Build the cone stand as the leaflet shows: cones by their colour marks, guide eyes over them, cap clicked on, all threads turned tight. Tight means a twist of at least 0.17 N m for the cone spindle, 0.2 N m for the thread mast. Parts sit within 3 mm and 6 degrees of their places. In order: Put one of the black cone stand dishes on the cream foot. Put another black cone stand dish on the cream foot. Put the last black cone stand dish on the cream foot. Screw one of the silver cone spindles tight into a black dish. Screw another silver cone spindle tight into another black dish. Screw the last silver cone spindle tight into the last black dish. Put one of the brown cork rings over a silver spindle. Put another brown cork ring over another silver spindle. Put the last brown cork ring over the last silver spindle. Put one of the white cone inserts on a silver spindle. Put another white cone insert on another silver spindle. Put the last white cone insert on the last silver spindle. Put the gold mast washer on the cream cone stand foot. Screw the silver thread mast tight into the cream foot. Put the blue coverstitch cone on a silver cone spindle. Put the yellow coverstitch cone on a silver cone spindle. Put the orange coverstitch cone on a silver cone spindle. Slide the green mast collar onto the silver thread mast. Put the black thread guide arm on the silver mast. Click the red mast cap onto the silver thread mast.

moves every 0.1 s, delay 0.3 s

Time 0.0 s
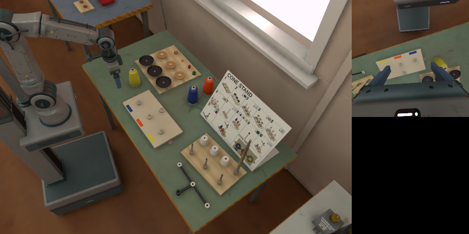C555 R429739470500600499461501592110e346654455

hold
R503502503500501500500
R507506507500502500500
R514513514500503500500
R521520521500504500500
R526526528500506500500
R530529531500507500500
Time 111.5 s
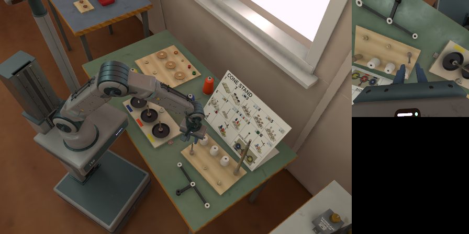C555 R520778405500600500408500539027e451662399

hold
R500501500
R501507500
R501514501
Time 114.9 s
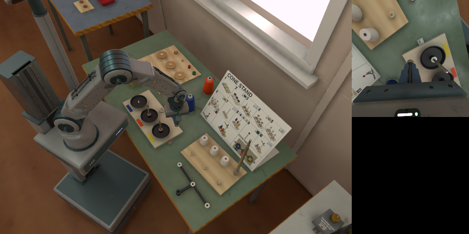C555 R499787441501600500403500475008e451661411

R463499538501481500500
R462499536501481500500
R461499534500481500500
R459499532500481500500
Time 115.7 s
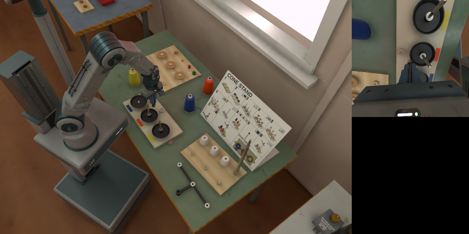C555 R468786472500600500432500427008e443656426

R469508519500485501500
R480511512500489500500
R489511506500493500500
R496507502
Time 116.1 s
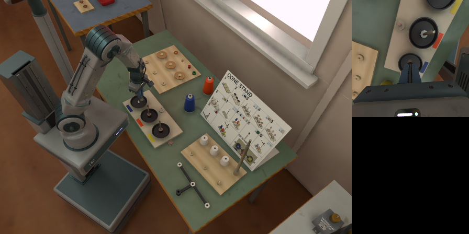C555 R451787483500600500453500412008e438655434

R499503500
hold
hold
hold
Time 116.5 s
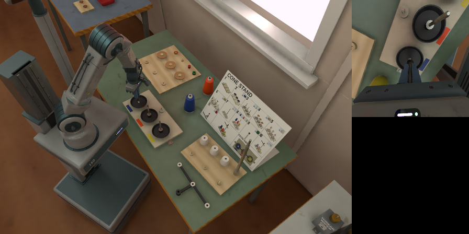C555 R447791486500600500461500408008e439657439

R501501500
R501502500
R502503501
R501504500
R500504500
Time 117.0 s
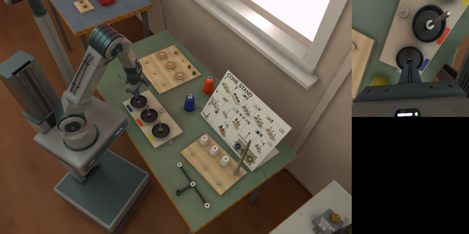C555 R447792485500600500461500408008e439658440

R500505500
R500505500
R500505500
R500505499
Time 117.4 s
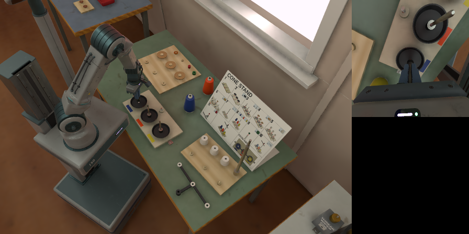C555 R447794486500600500461500408008e441659441

R500505500
R500505500
R500504500
R500500500
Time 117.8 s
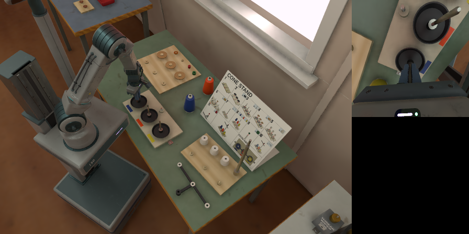C555 R447796486500600500461500408008e441660443

hold
hold
hold
hold
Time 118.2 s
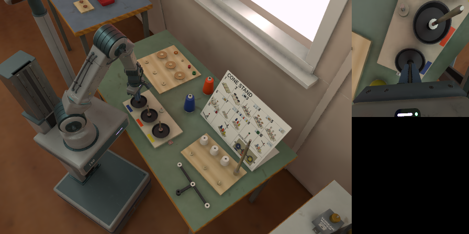C555 R447797485500600500461500408008e442661443

hold
R500500500500517499500
R500500500500535499500
R499500500500548500500
R499500500500553500500
R499500500500556500500
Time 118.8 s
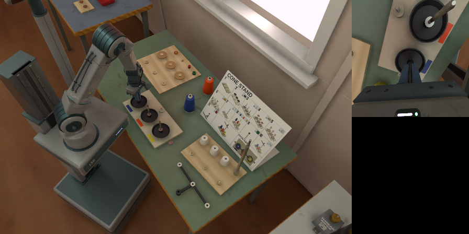C555 R447797486500600500447500415008e441660444

R499500500500556500500
R499500500500556500500
R498500500500557501500
R498500500500557501500
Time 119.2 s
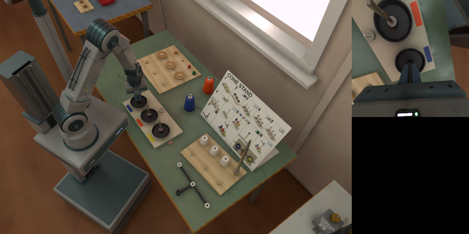C555 R447797486500600500403500477008e435658449

R498500500500556501500
R498501500500556501500
R497501500500556501500
R497501501500556501500
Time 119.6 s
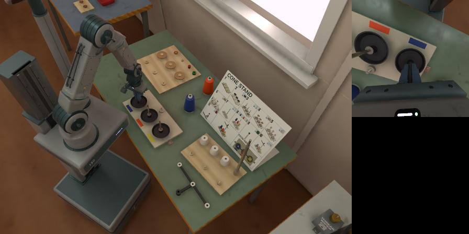C555 R448796485501600500417500556008e428658454

R497501501501556501500
R497501501501556501500
R497501501501556501500e485502513
R497501501501556501500
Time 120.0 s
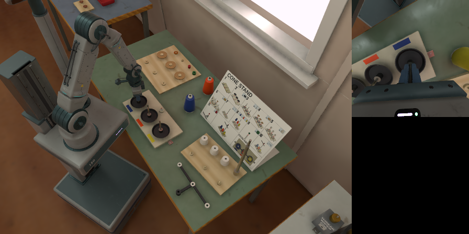C555 R448796485501600500485500599008e422657458

R497501502501556501500
R497501502501557501500
R497501502501556501500
R497501502501551501500
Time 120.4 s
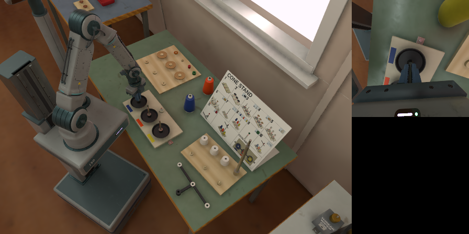C555 R448796485501600499562500578008e416658464

R497501502501542501500
R497501502501525501500
R497502502501509501513
hold
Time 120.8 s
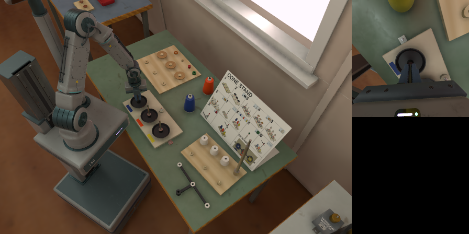C555 R448796485501600500599499512008e409660469

hold
hold
R500499500500500500500
hold
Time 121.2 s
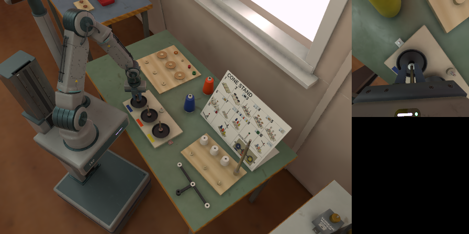C555 R447797486500600500600500497021e408660470

hold
hold
R500500499500484500500
R500500500500466500500
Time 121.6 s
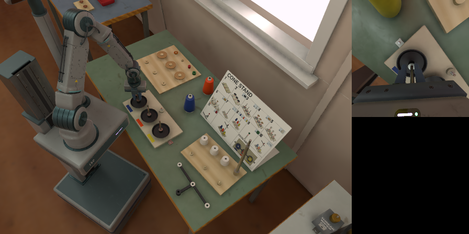C555 R447797486500600500600500497021e408660470

R500500499500453500500
R500500500501447499500
R500499500501444499500
R501499499500444500500
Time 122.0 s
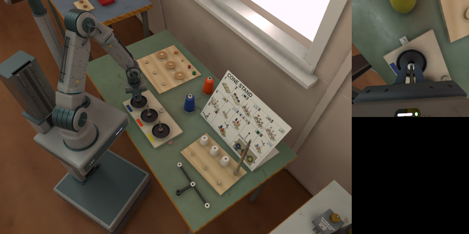C555 R447797486500600500596500529021e410660469

R501499500500444500500
R500500500500444500500
R500500499500444499500
R500500499500444499500
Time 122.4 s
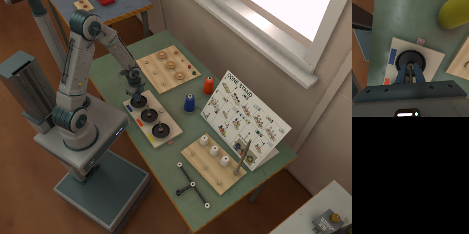C555 R447797485500600500544500590021e417658463

R500500500500444500500
R500500500500444500500
R500500499500444500500
R500500499500444500500
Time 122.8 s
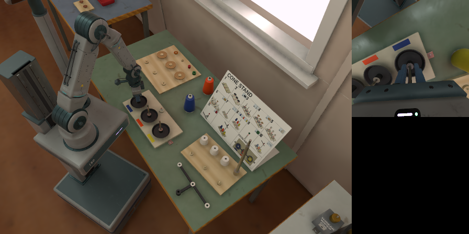C555 R447797485501600500464500593021e423658459

R501499499500444500500
R501499500500444499500
R500500500500444499500
R500500500500445500500
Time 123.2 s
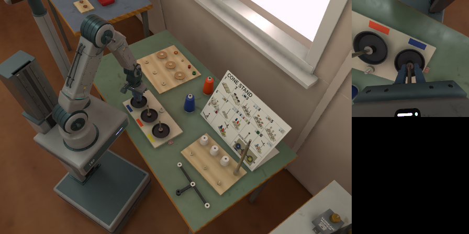C555 R447797485500600500407500537021e429658454

R501500499500445500500
R501500499500444500500e513504488
R499500500500444500500
R500500500500444500500
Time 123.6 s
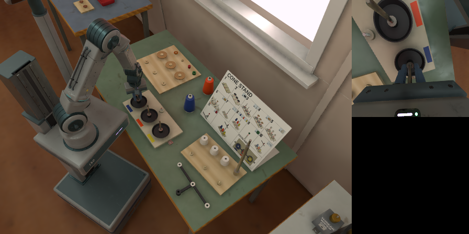C555 R447797486500600500410500457021e435659449

R501499499500444500500
R501500500500445500500
R500500500500450499500
R500500500500459499500
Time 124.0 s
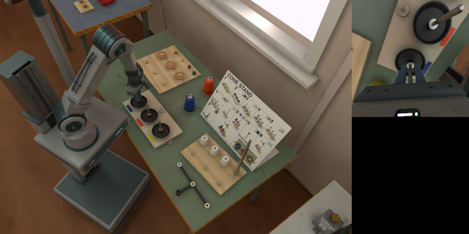C555 R447797485500600500471500404021e441661443

R499500500500476500500
R500500500
hold
R500500500500500500500
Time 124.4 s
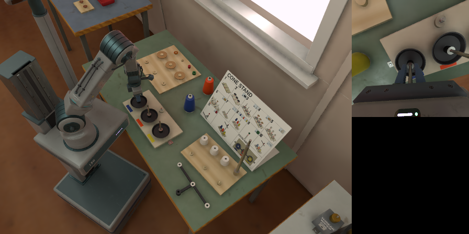C555 R447797485501600500536500407021e448664438

R500500499500500500479
hold
hold
hold
R500500499500509500500
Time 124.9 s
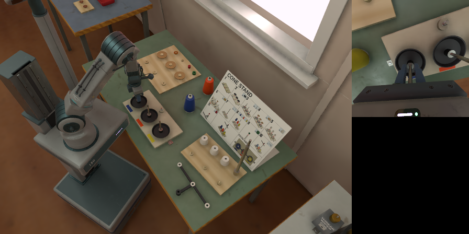C555 R447797485500600500539500408010e449664438

R500500499500525500500
R500500499500540500500
R500500499500550500500
R500500499501555500500
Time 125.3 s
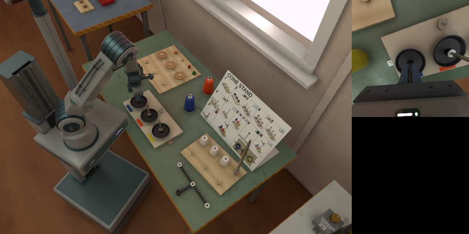C555 R447797485500600500535500406008e448664438

R500500499501556501500
R500500499501556501500
R500500499501556500500
R500500499501557500500e482495515
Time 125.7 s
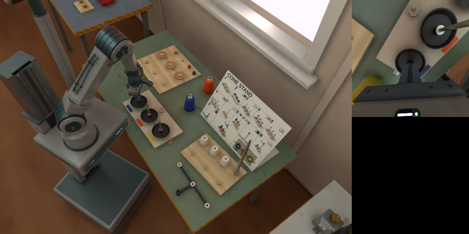C555 R447797485500600500468500405008e442661443

R500500499501557500500
R500500499501556500500
R500500499501556500500
R500501499500556500500
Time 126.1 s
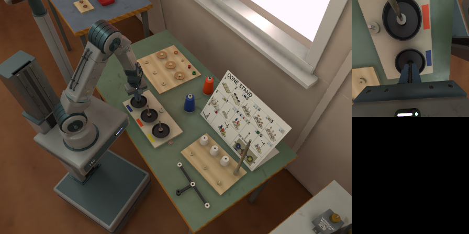C555 R448797485500600500409500459008e436659448

R500501499500556501500
R500501499500556501500
R500501499500556501500
R500501499500557501500
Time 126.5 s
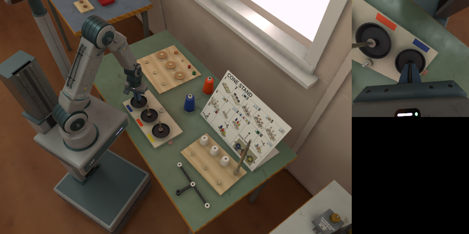C555 R448797485500600500408500539008e429658453

R501501499500557501500
R501501498500556501500
R501501498501556501500
R501501498500556501500
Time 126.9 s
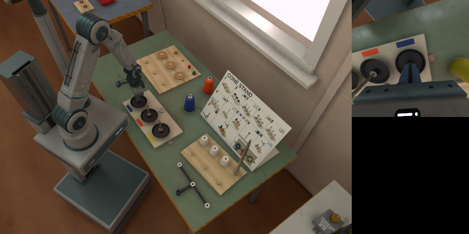C555 R448797485500600500467500594008e424658458

R501501498500556501500e485503513
R500501498501557501500
R500502498501557501500
R501502498500553501500
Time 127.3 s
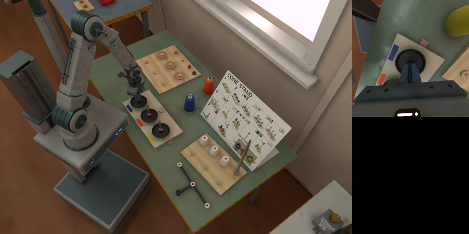C555 R448797485501600500546500589008e418658463

R501502498500546501500
R501502497500533501500
R500502497500516501500
R500502497500504501513
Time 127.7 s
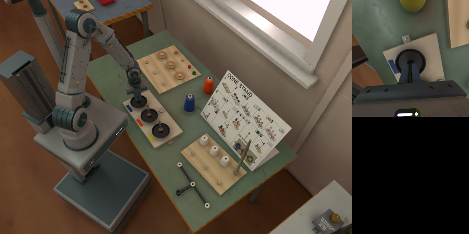C555 R448797485500600500596500527008e411660468

hold
R500501499
hold
hold
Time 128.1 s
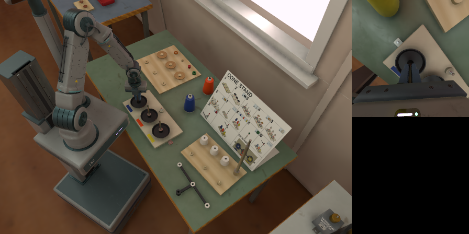C555 R448797485501600500600499497018e408661470

hold
R500500500500484499500
R500500500501466499500
R500500500501453500500
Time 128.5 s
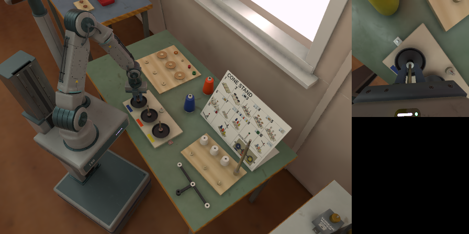C555 R448797484500600500600500498021e409661470

R500499500500447500500
R500499500500445499500
R500499500500444499500
R500500500500444500500
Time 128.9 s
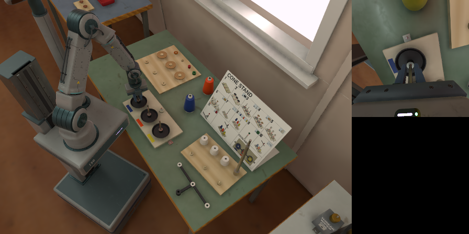C555 R448797485500600500588500547021e413659467

R500500501500444500500
R500500500500444500500
R500499500500444500500
R500500500501444500500
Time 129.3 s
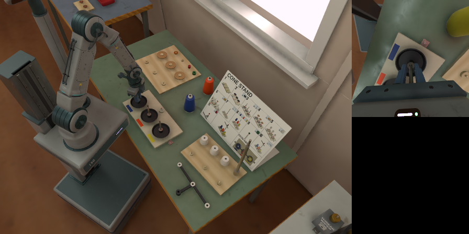C555 R448797485500600500525500597021e419658462

R500500500501444499500
R500500499500444499500
R499499500500444499500
R500500500500444500500
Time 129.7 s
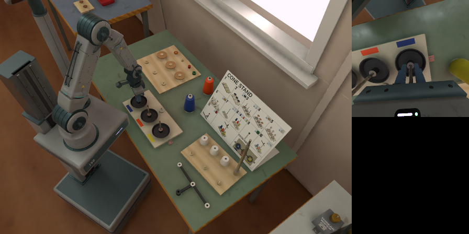C555 R448797485500600501446500584021e425658457

R500500499500444500500
R500500500500444499500
R500500500500444499500
R500500500499444500500
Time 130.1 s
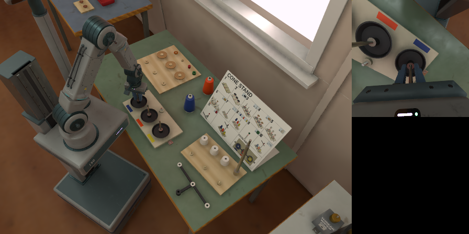C555 R448797485500600500401500517021e431658452

R500500500500444500500e513504489
R500500500500444500500
R499499500500444499500
R500499500500444499500
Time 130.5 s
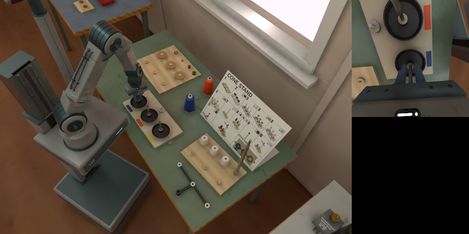C555 R448797485500600500421500439021e437659447

R500500500500445500500
R500500500500451500500
R500500500500460500500
R499500500500476500500
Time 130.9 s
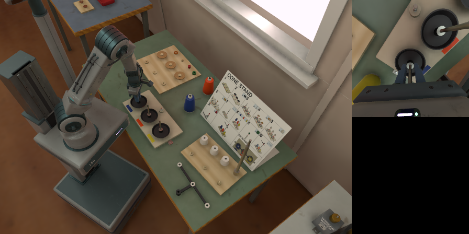C555 R447797485500600500491500400021e443661442

R500500500500491500500
hold
hold
R500500500500500500479
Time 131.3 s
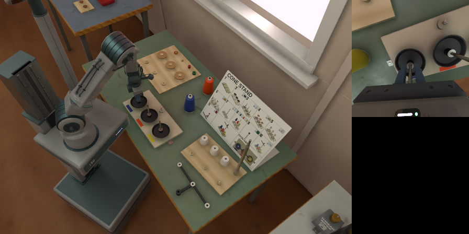C555 R447797485500600500539500408021e449664438

hold
hold
hold
R500500500500503500500
R500500500500517500500
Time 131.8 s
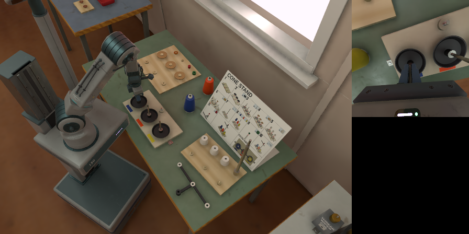C555 R447797485500600500539500408007e449664438

R500500499500533500500
R500500499501546500500
R500500499501553500500
R500500499500555500500
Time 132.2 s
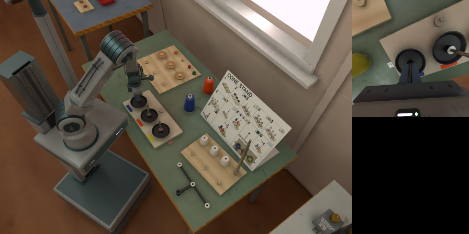C555 R447797485500600500523500403007e448664438

R500500499500556501500
R500500499501556501500
R500500499501556500500
R500501499501557500500
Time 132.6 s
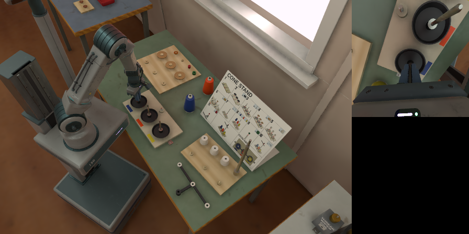C555 R447797485500600500450500413007e442661443

R500501499501557500500
R500501499501556500500
R500501499501556500500
R500501499501556501500
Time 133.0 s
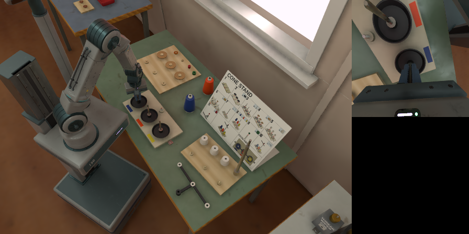C555 R448797485500600500402500479007e435659449

R500501499501556501500
R500501499500556500500e485499514
R500501499500557501500
R500501499500557501500
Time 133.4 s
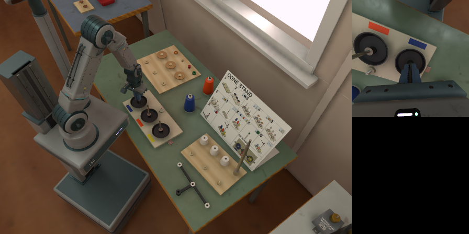C555 R448797485500600500418500557007e429658453

R501501499500556501500
R501501499501556501500
R501501498501556501500
R501502498501556501500
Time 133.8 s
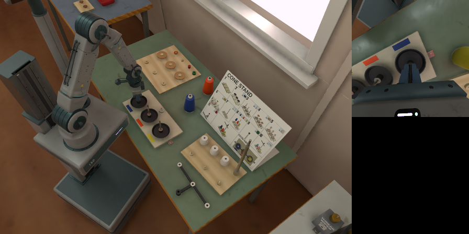C555 R448797485501600500487500599007e423658459

R500502498501556501500
R500502498501556501500e486504513
R500502498501555501500
R500502498501550501500
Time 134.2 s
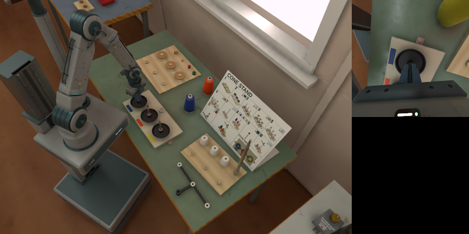C555 R448797485501600500564500577007e417658463

R501502498500542501500
R501502498500525501500
R500502498500509501513
hold
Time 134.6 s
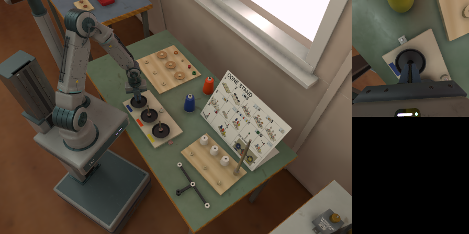C555 R448797485501600500599499512008e410660469

hold
hold
hold
hold
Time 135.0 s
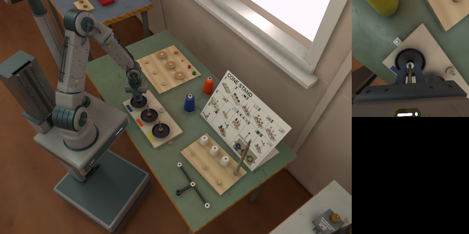C555 R448797485500600500600500497020e409661470

R500500500500483499510
R500500500501465499500
R500500499501453500500
R500500500500447500500
R500501501500444499500
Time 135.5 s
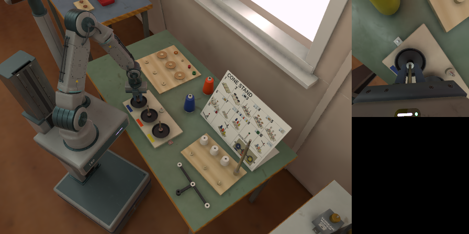C555 R448798485500600500600500506022e410661470

R500501500500444499500
R500501499500444500500
R500500500500444500500
R500500500500444500500
